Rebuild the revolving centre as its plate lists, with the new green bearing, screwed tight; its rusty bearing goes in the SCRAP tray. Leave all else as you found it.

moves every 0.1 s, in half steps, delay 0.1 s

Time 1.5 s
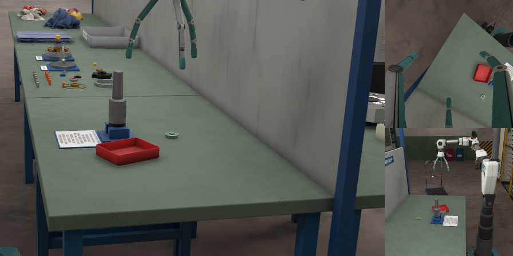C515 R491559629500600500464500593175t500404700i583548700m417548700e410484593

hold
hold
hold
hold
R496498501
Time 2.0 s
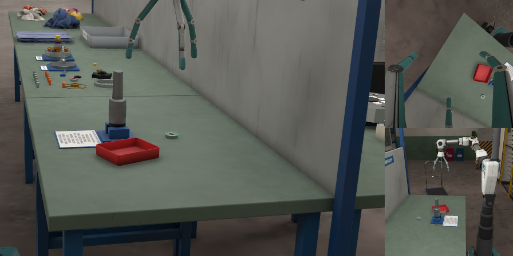C515 R491559629500600500464500593175t500404700i583548700m417548700e410484593

R494500499502502500500
R491504495504506501500
R487510490506510501500
R486516488508514501500
R482524487510516502500
R479530489514518502500
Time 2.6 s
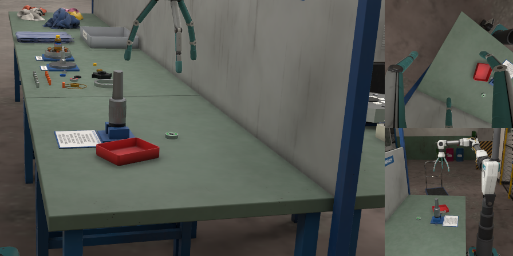C515 R490561628499600503469497595175t500404700i583548700m417548700e408487591

R477538492516520504500
R478546501517522505500e487584468
R478552513519524507500e490594470
R477558529523522510500e496606475
R479562543525522510500e501614482
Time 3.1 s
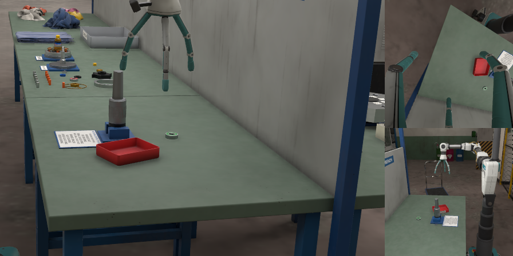C515 R486570628498599515483485597175t500404700i583548700m417548700e404501584

R482564564524518512500e509620491
R487562587526516512500e522620503
R492560608524512514500e534622517
R494550631524508514500e544624531
R497538651524504514500e559618548
